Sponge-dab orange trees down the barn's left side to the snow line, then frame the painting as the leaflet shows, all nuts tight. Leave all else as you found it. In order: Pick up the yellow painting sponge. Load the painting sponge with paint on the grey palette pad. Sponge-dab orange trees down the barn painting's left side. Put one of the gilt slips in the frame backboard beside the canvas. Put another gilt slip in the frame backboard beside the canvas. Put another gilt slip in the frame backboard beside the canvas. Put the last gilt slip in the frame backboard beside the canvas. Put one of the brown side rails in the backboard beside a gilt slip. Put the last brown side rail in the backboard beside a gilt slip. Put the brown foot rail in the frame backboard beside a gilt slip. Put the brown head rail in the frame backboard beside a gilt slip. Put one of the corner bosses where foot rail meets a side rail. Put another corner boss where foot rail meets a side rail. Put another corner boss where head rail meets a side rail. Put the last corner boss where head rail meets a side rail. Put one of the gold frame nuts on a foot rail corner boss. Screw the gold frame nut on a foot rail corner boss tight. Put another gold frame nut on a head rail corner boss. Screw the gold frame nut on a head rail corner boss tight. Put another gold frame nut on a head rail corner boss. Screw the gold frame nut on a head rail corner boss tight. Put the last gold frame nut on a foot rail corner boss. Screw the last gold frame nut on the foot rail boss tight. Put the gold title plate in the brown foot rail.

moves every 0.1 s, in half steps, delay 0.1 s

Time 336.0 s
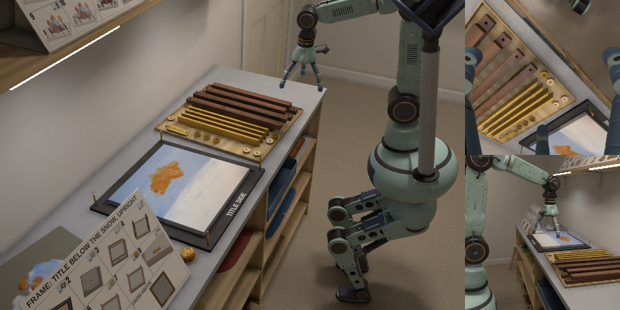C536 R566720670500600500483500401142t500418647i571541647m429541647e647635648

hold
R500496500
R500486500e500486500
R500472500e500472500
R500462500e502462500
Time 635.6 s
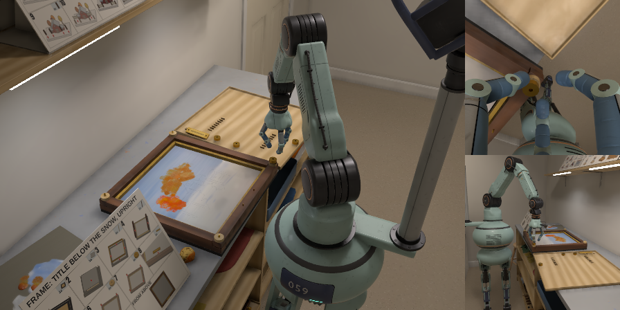C536 R540751610502600499596498473037t500474646i523513647m477513646e545625551

R534502568498412501500
R534502568500412500500
R535502570501410502500
R535500570501410502500
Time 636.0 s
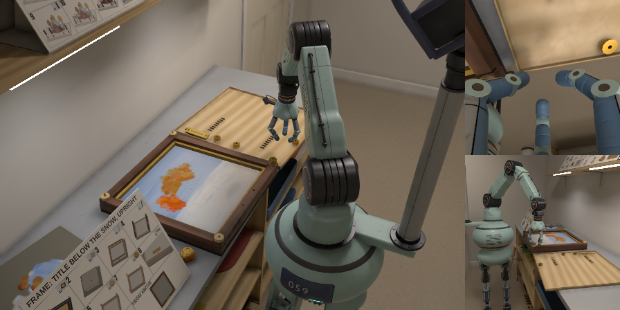C536 R548751625502600499592499540037t500474646i523513647m477514646e550632559

R535500570500412500500
R533502569500414500500
R533502566501414502500
R528500558501424502500
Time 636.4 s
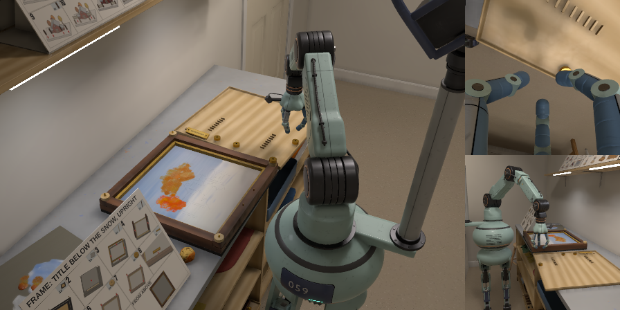C536 R556751641501600499546500589037t500474646i523513647m477514646e555643567

R523500544501442502500
R514500529502464499500
R504500511502484499500
hold
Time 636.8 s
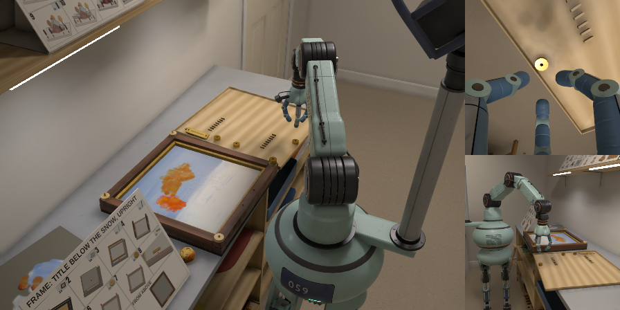C536 R561751651500600499504501600037t500474646i523513647m477513646e558652572

R500500500
hold
R502516499t500504500i496498500m504498500
R506544499
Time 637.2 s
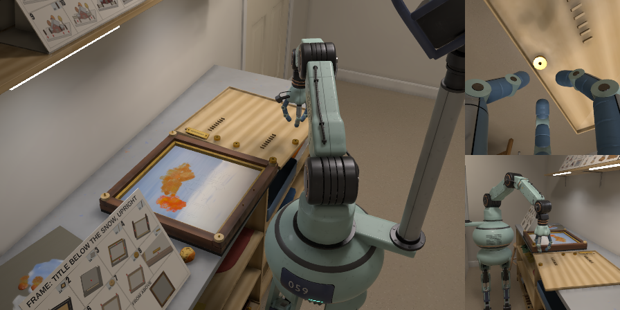C536 R561751651500600500502500600037t500474646i523513647m477513646e559653573

R510566497t500504500i495498500m504498500
R510580497t500504500i495498500m504497500
R506572499503502501500t500504500i496498500m504497500
R503550501t500501500i497498499m503498499
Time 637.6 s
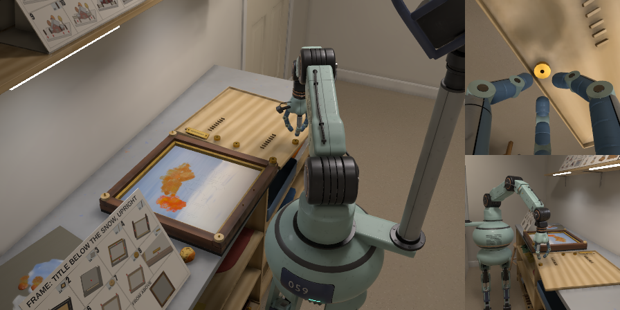C536 R562764651500600499502501600026t500479646i518511647m481511647e559659575

R500526500t500509497i488492494m512493494
Rt500503499i495497498m505497498
Rt500507497i491495496m509495496
Rt500497502i506504503m495503503
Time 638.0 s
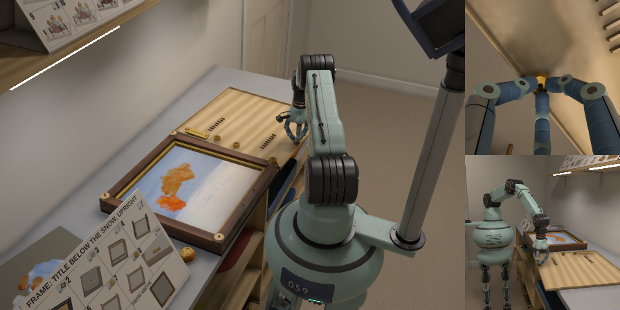C536 R563771651500600500502500600008t500486645i510505643m490506643e560663577

Rt500496502
Ri507504503
Rt500498501m496502502
Rm497502502
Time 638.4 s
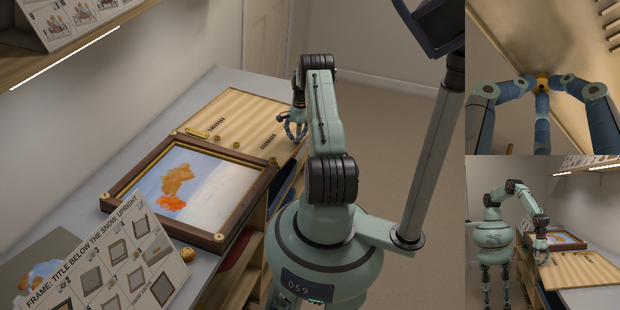C536 R563771651500600501502499600017t500483646i514509646m487507645e560662577

R500502500
Rm498501501
R500502500
R498502501
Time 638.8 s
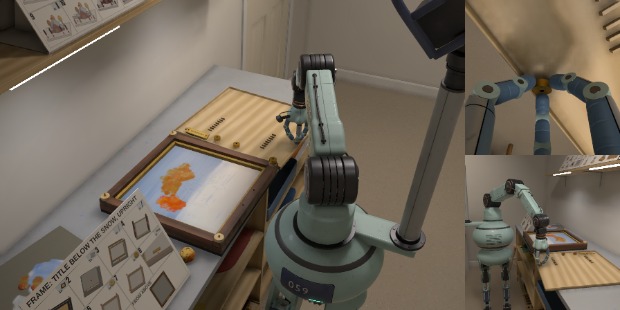C536 R563771651500600501502499600020t500482647i515509646m484509647e560663577

R492500502
R487500501
R485502502m501500500
R485502502m501500499
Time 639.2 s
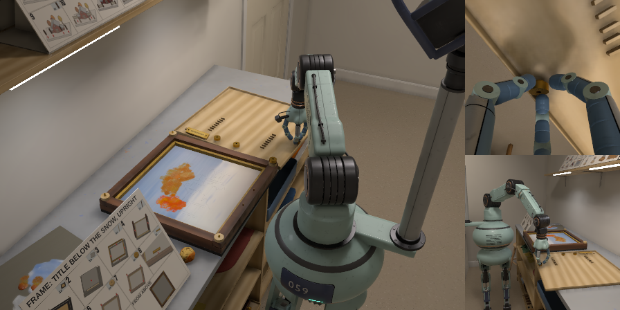C536 R561771651500600501503499600021t500482647i515509646m483509647e559663577

R485502502m502500499
R485502502
R485502502
R487502501
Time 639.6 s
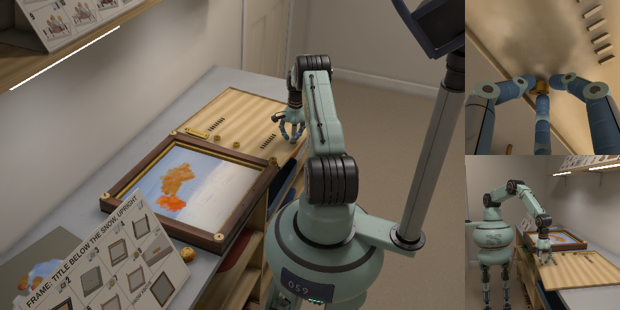C536 R558772651500600501502499600020t500482647i515509646m484510647e557664577

R485502502m502499500
R488502502
R494502501m502498499
Rt500501500
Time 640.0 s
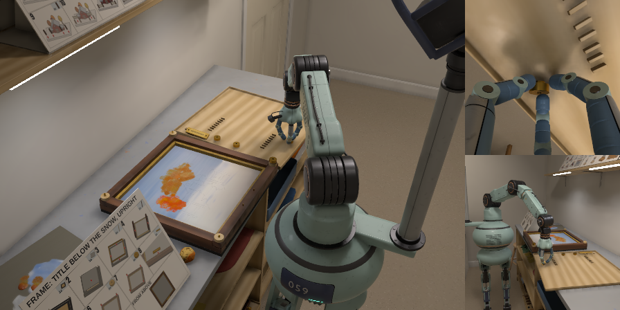C536 R555772652500600501503499600020t500482647i515509646m484510647e555664577

hold
hold
R500480500498498501500t500494499i505503500m496502499
R500456500498494501500t500493499m495502499
R503432501500480500500m495503500
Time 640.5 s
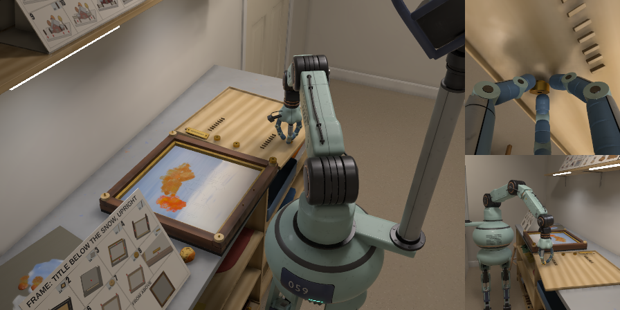C536 R555770652500600500502500600021t500481647i516510646m484509646e555663577

R504422500499468498500t500499501
R503428501497466499500m499501501
R502448499498472501500t500501500
R503472501500484500500
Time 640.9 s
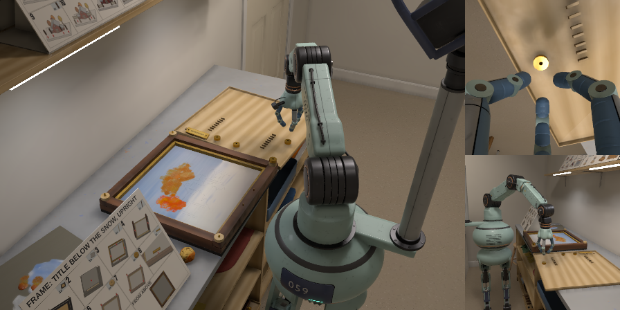C536 R555755652500600499482501598031t500476647i520512646m479512646e556655574

hold
R498500501
hold
R500500500
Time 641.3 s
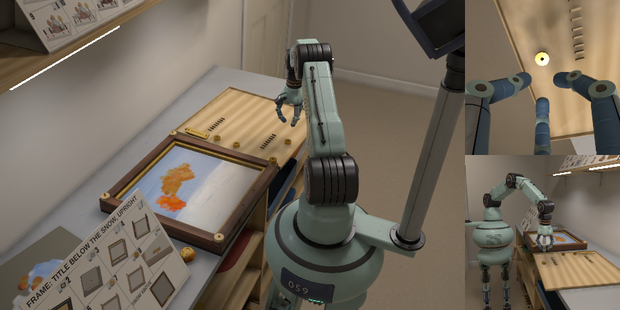C536 R555751652500600499475501597031t500476646i520512646m479512647e556653573

hold
R500510500
R499530498
R498554497500498500500
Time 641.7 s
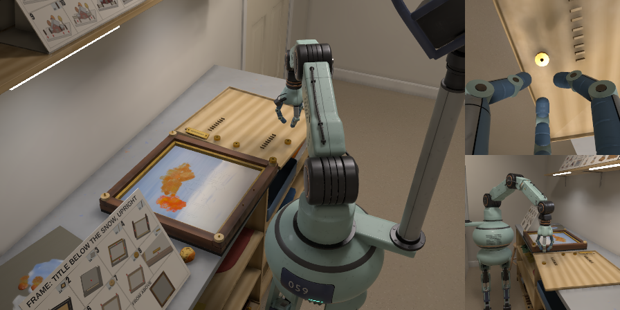C536 R556753652500600499475501597031t500476646i520512646m479512647e556653573

R497574495
R498574497
R499564498
R499544498
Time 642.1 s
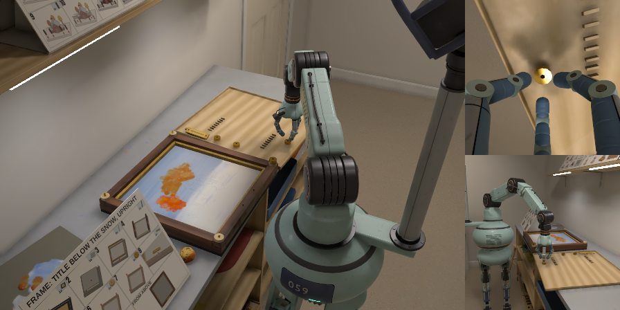C536 R555768651500600499474501597031t500476646i520512646m479512647e555661576

R501530497
R500518500
hold
R500502500
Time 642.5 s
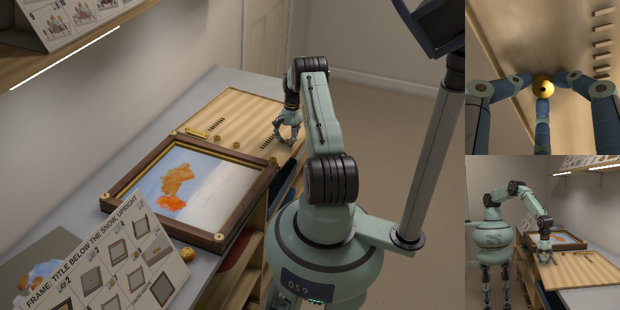C536 R555774651500600499474501597031t500476646i520512646m479512647e555665577

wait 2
Rt500504500i497498500m504497500
hold
Rt500504500i496498500m505497500
Rt500504500i496498500m504498500
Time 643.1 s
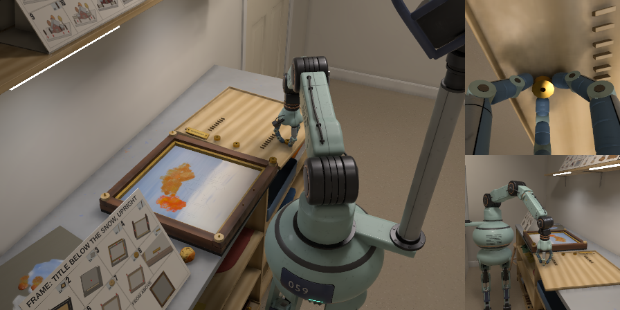C536 R555774651500600499474501597026t500479646i518511646m482510647e555665577

Rt500502499i498499499m503499498
Rt500504498i494496497m507496497
Rt500507496i490494494m510494494
Rm510494495
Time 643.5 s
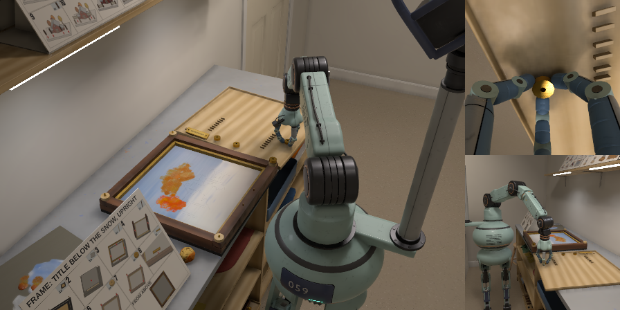C536 R555774651500600499474501597022t500481646i517510646m484509646e555665577

Rt500507497
hold
hold
Rm509496496
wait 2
R500472500
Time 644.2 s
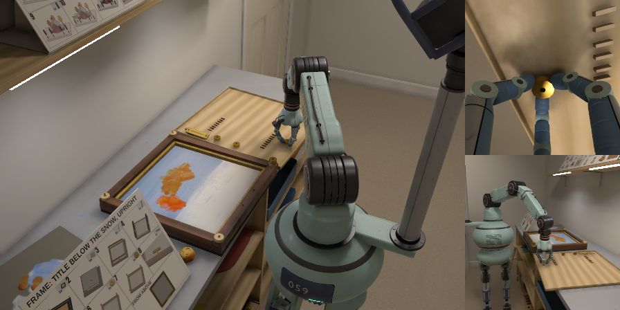C536 R555774651500600499474501597021t500481646i517510646m485508646e555665577

R499442498
R490410494500494500500
R475396484500482500500
R440418463500460500500
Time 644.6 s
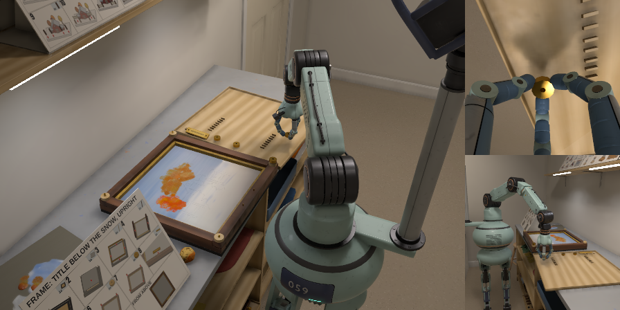C536 R554763650500600500472500596021t500481646i517510646m485508646e555657575

R408454444500440500500
R392480435500430500500
R386494429497426499500
R386498429497424499500
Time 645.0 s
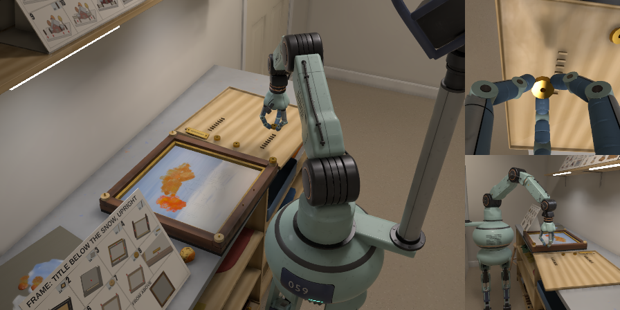C536 R537751639500600501437500577021t500481646i517510646m485509646e545642566

R388498433500424500500
R390500432500426500500
R389500430498426501500
R387500431498426501500
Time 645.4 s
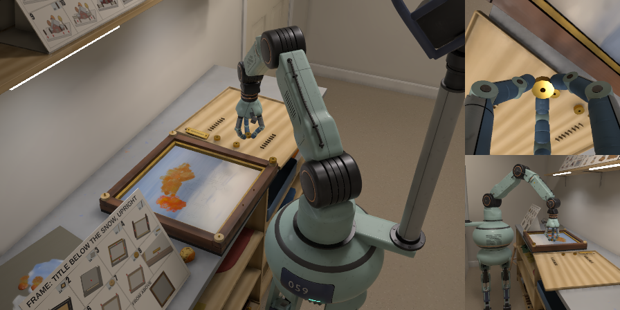C536 R508750622501600501403501523021t500481646i517510646m485509646e527635555

R386500429498426501500
R386498429498424501500
R389498430498426501500
R388500433498426501500
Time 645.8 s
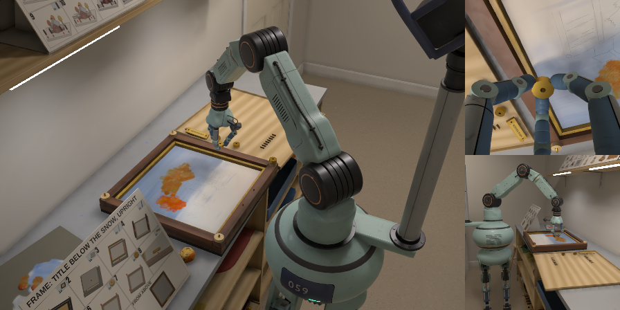C536 R486750608501600500404501472021t500481646i517510646m485509646e517633548

R387500431498426501500
R389500430500426500500
R389498430501426502500
R387498431499424503500
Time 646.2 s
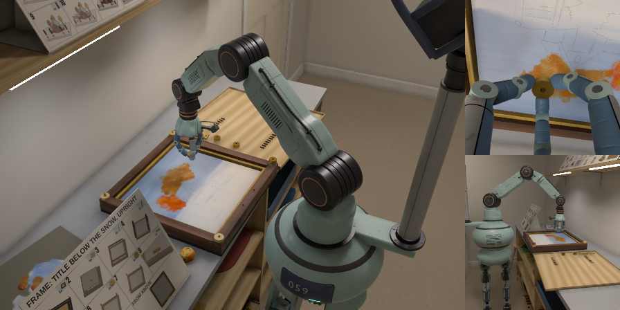C536 R461750593501600500435501424021t500481646i517510646m485509646e504635538

R389500430498426501500
R387500431498426501500
R387500431498426501500
R387500431499424503500
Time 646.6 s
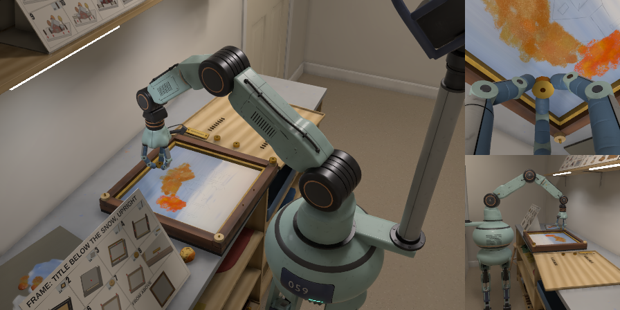C536 R436750577501600500487500401021t500482646i517510646m485509646e492642530

R389500430499426503500
R391498431499428503500
R396500435498430501500
R416500449500444500500
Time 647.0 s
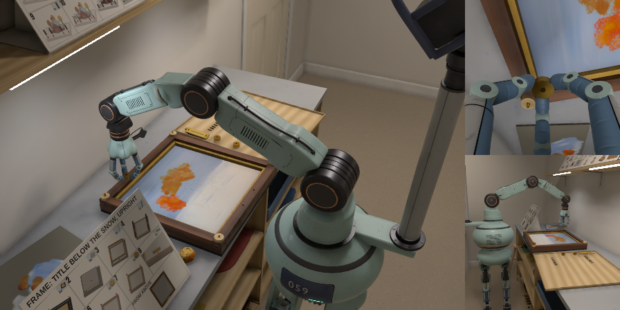C536 R412750562501600500542499409021t500482646i517510646m485509646e481654523

R441500465501460502500i491494496m509496496
R471500482499480503500
R493500495
hold
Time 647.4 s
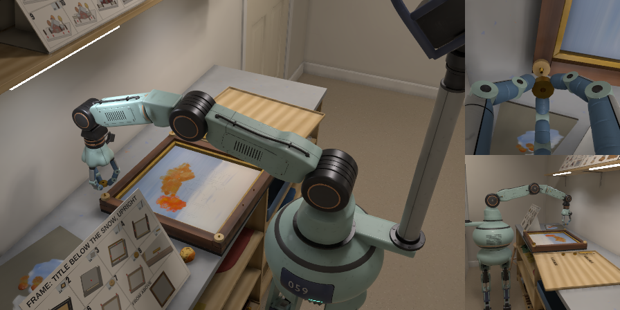C536 R398750553501600500569499427021t500482646i517509646m485509646e475667519

hold
hold
R498516501503500501500
R498532501
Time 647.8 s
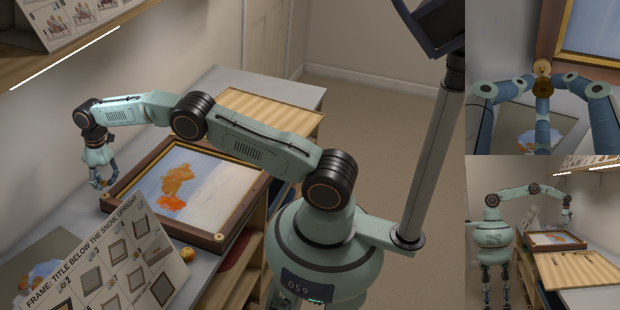C536 R398751553501600501569500427021t500482646i517509646m485509646e475667519

R498534501502500499500
R498526501
R500514500
hold
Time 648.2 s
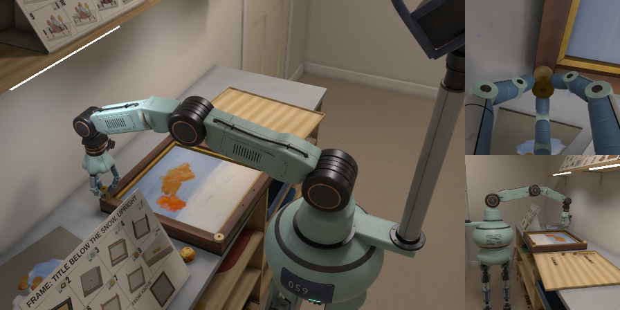C536 R398757554501600501569500427021t500482646i517509646m485509646e474670520

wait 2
R500500500
R500502500
R500506500502500499500
R500508500
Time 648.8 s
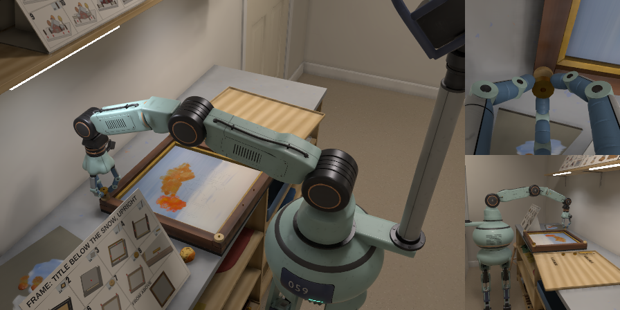C536 R398757554501600502569501427021t500482646i517509646m485509646e474671519

R500510500
R500510500
R500510500
hold
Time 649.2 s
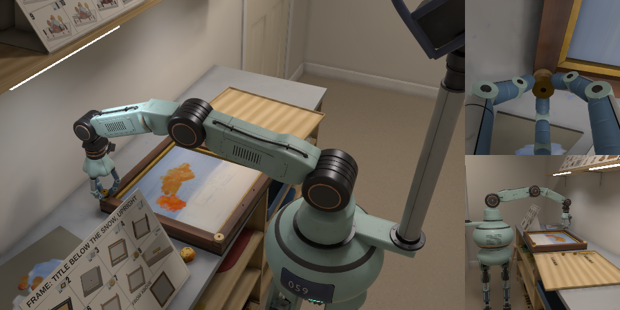C536 R398759554501600502569501427021t500482646i517510646m485509646e473672519

R500500500i490494495m508495496
hold
hold
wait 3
R501502502500508500500
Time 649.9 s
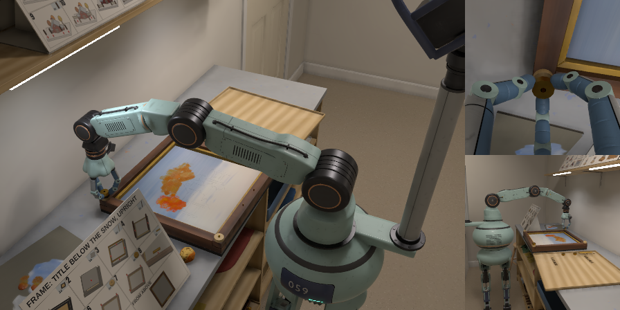C536 R398759554501600502569501427021t500482646i517510646m485509646e473672519

R499502503500548500500t501507497i488494495m509495496
R499504503501590502500i488494494m510495495
R501504502501606502500t501508497
R501504502501612502500t501507497i488493494m509494495
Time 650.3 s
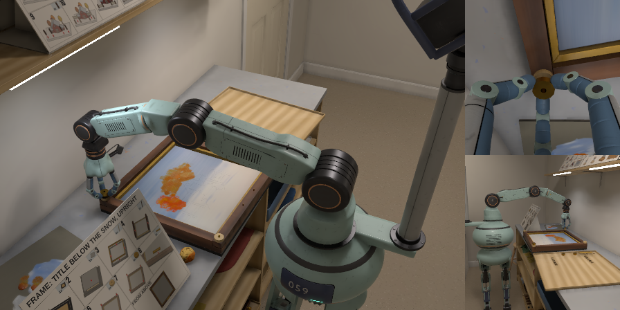C536 R398759554501600502530502404020t500482646i517510646m485509646e473672520

R501504502501614502500
R501504502501612502500
R501504502501612502500
R501504502501614502500
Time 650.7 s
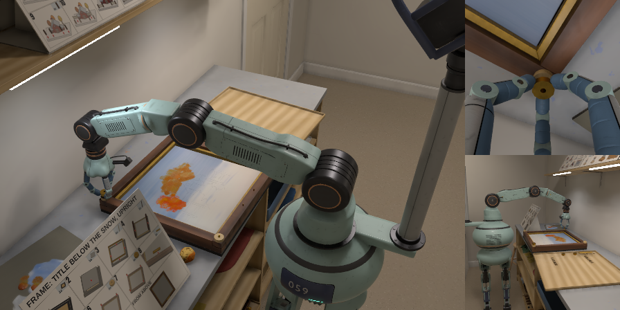C536 R398759554501600502447503415020t500482646i517510646m485509646e473672520

R501504502501612502500
R503504501501614502500
R503504501499612503500
R503504501499612503500
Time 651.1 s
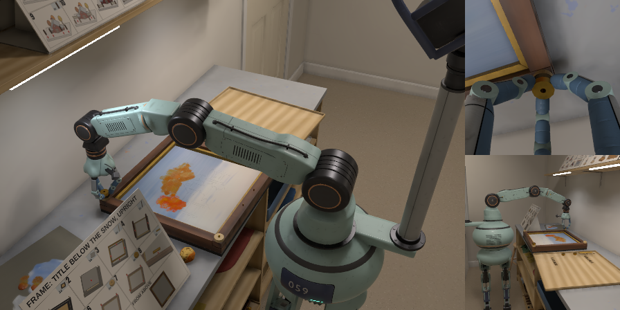C536 R398759554501600502401502484020t500482646i517509646m485509646e473672520

R502504499501614502500
R502504499501614502500
R502504499501612502500
R502502499501612502500
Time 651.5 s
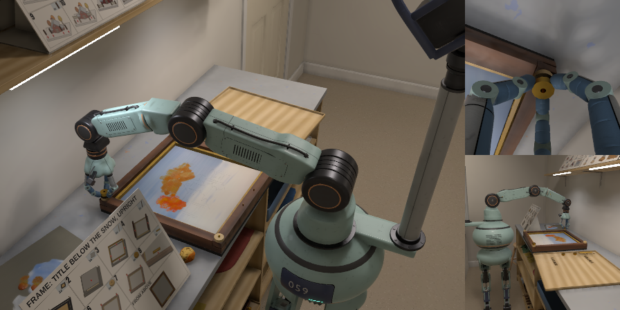C536 R398759554501600502424499564020t500482646i517509646m485509646e474671520

R500504500501614502500
R500504500501614502500
R499502498501612502500
R499502498501612502500
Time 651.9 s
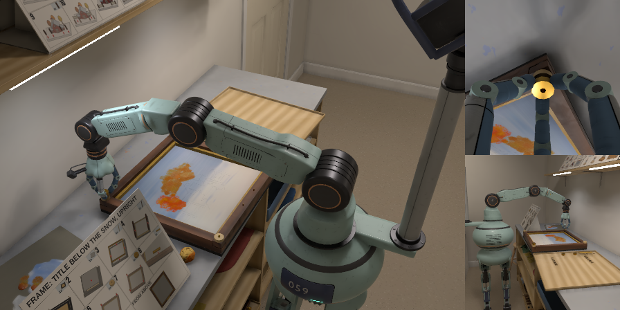C536 R398759554501600502500498600020t500482646i517509646m485509646e473671519

R499504498501612502500
R499502498501612502500
R500502500501612502500
R498502501501612502500
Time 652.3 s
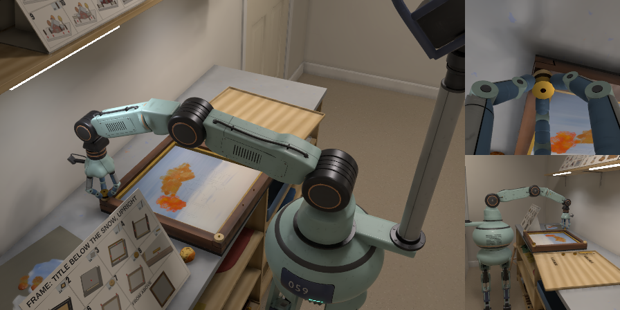C536 R398759553501600502575498566020t500482646i517509646m485509646e473671519

R498502501501612502500
R498502501501604502500
R498502501501564502500
R500502500500522500500
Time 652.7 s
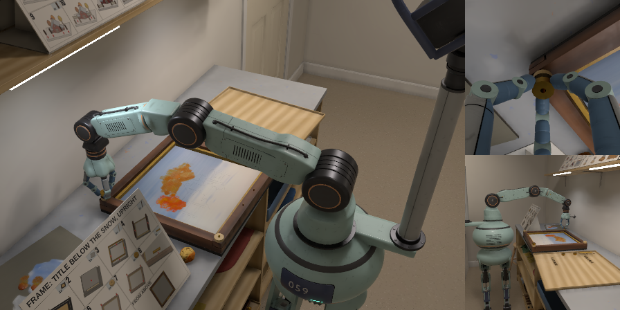C536 R398760553501600502600499491020t500482646i516510646m485509646e473672519

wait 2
Rt500504498i494497497m504498498
Rt500499500i499500500m501500500
Rt500498500i502501500m498501500
Rt500497500i503502500m497502500
Ri502501500m498501500
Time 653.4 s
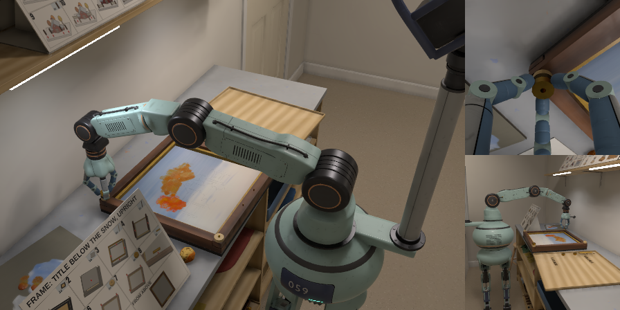C536 R398760553501600502599499489023t500480646i518510646m484509646e473672519

hold
R500500500500474500500t500498500m498501500
R501500502500428500500t500498501i501501501
R501500502499398498500m498502501
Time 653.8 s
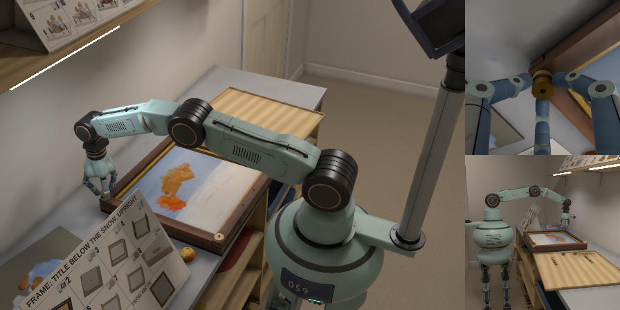C536 R398760554502600502600499498028t500478646i519511646m481510646e473672519

R501500502499386498500m498501501
R500500500499384498500t500499500i501500500
R500500500499386498500i501500500
R500500500499386498500
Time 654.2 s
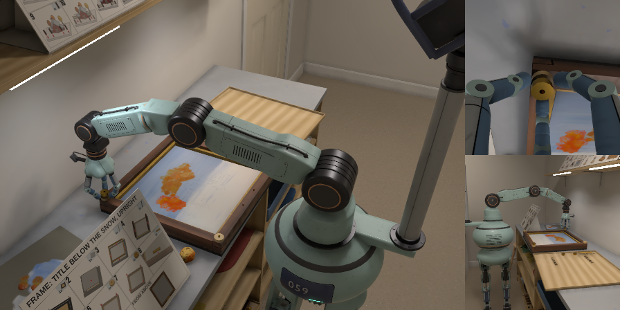C536 R398760554501600502562498579032t500476646i521512647m479512647e473672519

R500500500499386498500
R500500500499386498500
R500500500499386498500
R500500500499388498500
